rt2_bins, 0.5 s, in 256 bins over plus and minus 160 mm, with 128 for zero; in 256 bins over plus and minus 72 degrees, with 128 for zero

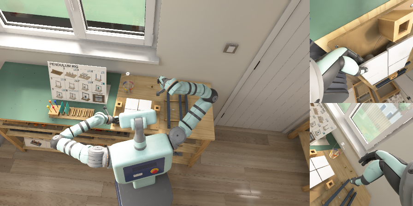R 382 -200 431, 16 0 -99, 99 0 16, 50, tips 13 8 105, 20 70 105, 5 71 106. L 421 25 59, 3 -100 0, 2 0 100, 2, tips 13 -31 104, 20 -45 106, 5 -46 105. Base. Camera -348 122 1486, 50 -20 -84, -27 -96 7

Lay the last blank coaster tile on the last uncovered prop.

0 128 128 128 128 128 128 97 128 128 128 128 128 128 128 128 128 128 128 128 132 128 128 227 127 137 131 129 120 130 128 123 129 128 128 128
